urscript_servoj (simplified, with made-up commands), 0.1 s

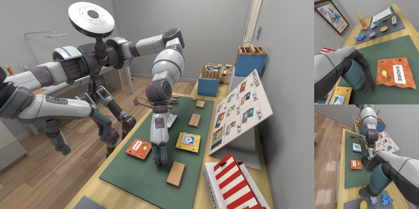R joints 130 73 -74 90 120 -86 -48, 697 -452 224, -1 0 -100, 34 94 -1, 77, tips 21 9 153, 30 107 155, 6 107 154. L joints 139 8 -111 84 85 -39 34, 795 -249 30, 0 0 -100, -65 76 0, 62, tips 21 -12 153, 30 -99 155, 6 -90 154. Torso joints 274. Camera 1048 -542 506, -54 65 -53, 80 60 -7
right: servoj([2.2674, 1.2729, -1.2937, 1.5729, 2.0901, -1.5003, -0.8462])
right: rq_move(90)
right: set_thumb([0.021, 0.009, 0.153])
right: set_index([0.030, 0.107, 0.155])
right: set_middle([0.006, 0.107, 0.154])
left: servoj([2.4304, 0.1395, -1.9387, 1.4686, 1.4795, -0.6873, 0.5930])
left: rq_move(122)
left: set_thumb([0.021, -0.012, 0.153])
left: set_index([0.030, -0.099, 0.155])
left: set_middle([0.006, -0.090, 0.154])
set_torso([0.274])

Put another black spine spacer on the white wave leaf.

right: rq_move(89)
right: set_index([0.030, 0.106, 0.155])
left: servoj([2.4311, 0.1401, -1.9361, 1.4686, 1.4836, -0.6909, 0.5886])
left: rq_move(154)
left: set_thumb([0.022, -0.025, 0.152])
left: set_index([0.030, -0.092, 0.154])
left: set_middle([0.006, -0.091, 0.154])
